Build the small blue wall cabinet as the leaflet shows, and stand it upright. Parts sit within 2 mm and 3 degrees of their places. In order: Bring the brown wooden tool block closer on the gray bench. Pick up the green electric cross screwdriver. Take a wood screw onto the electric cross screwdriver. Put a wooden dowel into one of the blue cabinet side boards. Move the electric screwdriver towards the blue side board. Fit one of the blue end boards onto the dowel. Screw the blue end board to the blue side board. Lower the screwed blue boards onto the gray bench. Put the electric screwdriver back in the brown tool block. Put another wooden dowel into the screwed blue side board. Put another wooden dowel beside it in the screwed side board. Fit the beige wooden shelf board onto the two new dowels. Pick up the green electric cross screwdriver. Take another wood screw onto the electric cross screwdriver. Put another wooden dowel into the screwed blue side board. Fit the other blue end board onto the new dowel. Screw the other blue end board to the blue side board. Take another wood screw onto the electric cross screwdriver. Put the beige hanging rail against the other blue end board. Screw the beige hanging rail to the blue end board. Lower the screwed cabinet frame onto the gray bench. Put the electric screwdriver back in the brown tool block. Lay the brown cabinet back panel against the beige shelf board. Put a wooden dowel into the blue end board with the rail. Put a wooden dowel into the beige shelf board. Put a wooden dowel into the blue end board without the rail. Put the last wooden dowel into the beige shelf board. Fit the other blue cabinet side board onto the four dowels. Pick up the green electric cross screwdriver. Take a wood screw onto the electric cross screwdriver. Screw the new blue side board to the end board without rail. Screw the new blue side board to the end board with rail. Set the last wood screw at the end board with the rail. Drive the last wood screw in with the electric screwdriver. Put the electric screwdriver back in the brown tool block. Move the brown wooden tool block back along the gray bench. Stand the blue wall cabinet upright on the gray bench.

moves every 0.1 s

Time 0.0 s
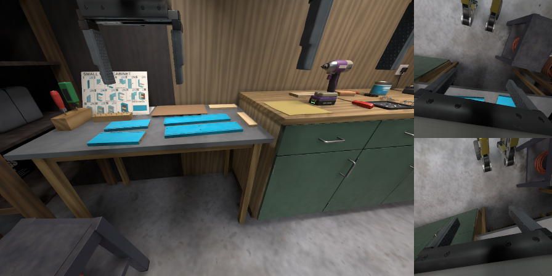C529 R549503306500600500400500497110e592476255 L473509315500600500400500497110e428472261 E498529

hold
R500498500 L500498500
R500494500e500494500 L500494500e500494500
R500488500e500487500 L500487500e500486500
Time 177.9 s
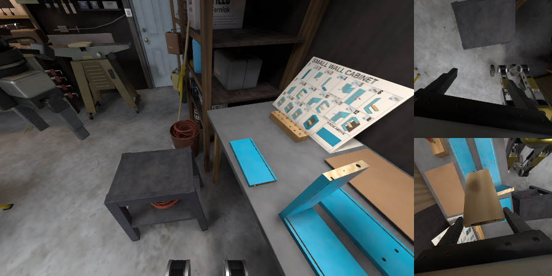C544 R589509292501600499402500478087e607477227 L417554309500600500597500475110e375516253 E500544

R468511497e501501503
R474509496e501501503
R480507496500499501500e501501503
R486505497e501501502
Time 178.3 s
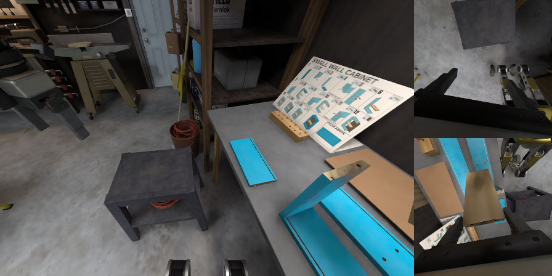C544 R578513291501600500403501477087e607478228 L417554309500600500597500475110e375516253 E500544

R492503498
hold
hold
R500499500
B500500496
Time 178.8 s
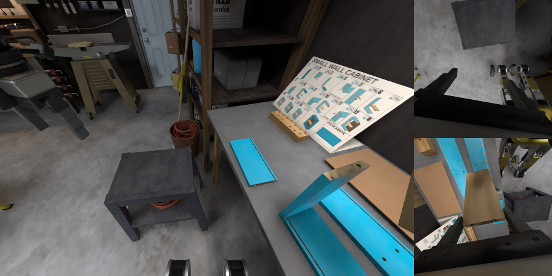C544 R575514290500600500403500476087e607478229 L417554309500600500597500475110e375516253 E500544

B500500489
B500500478
B500500468
L501500500 B500500458
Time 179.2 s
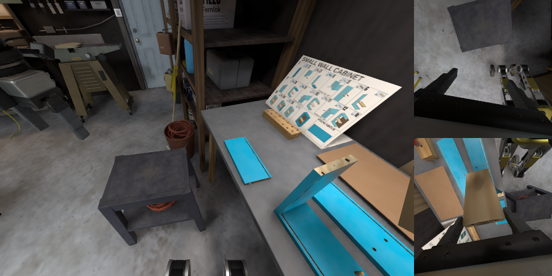C544 R575514290500600500403500476087e607478227 L417554309500600500597500475110e375516255 E500544

L501500501 B500500449
R501500499 B500500441
B500500434
B500500429
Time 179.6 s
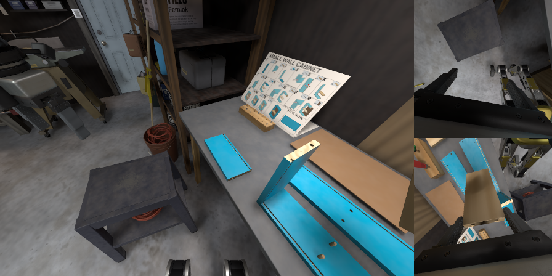C544 R575514290500600500403500476087e607478228 L417554310500600500597500475110e375516253 E500544

R500499499 B500500424
B500500421
L501500500 B500500419
B500500419
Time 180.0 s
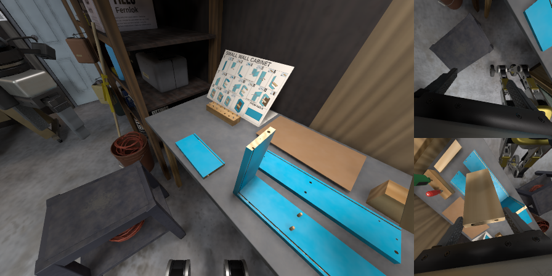C544 R575514290500600500403500476087e607478228 L417554310500600500597500475110e375515254 E500544

B500500420
B500500423
B500500426
B500500431
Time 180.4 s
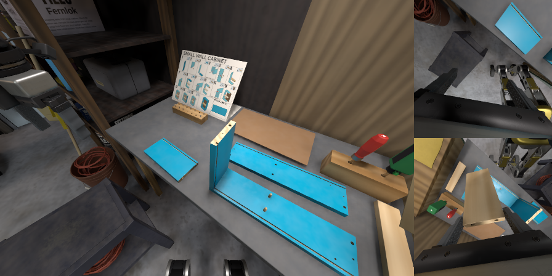C544 R575514290500600500403500476087e607478228 L418554310500600500597500475110e375515254 E500544

B500500438
L499500500 B500500445
B500500453
L499500499 B500500462
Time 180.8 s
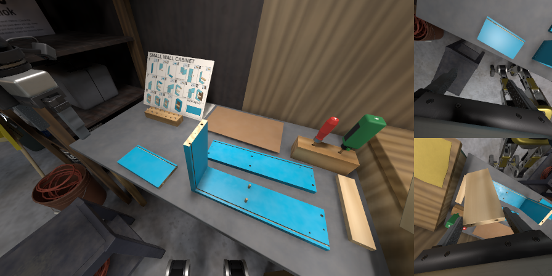C544 R575514290500600500403500476087e607478228 L417554310500600500597500475110e375515254 E500544

R499499501 B500500473
B500500483
L499500500
hold
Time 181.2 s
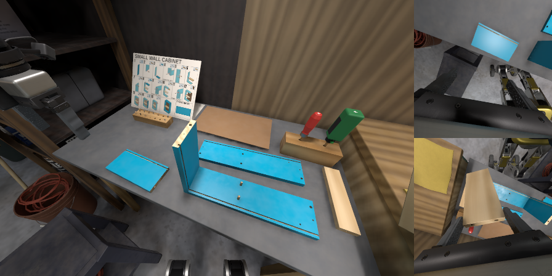C544 R575514290500600500403500476087e607478228 L417554309500600500597500475110e375516253 E500544

hold
Re497498498 B500500499
Re492493494
Re488490492
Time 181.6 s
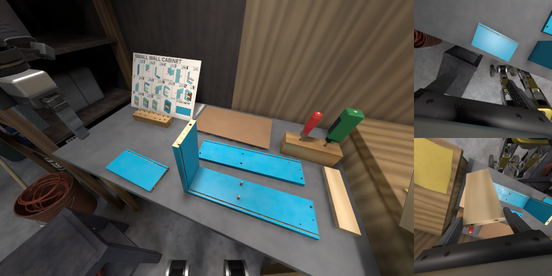C544 R575514290500600500403500476087e606476227 L417553310500600500597500475110e375516253 E500544

R500503498e489491489
R501512494500500501500e496498487
R502521490501497502500e508509487
R502528487501490503500e520521488
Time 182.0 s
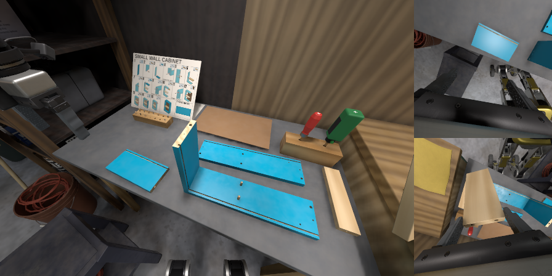C544 R575519288498600501403499475087e605476222 L417554310500600500597500475110e375516253 E500544

R502530486502483503500e526529491
R500526488503478503500e527532494
R499521491504475504500e526533498
R498518492504474504500e524535501
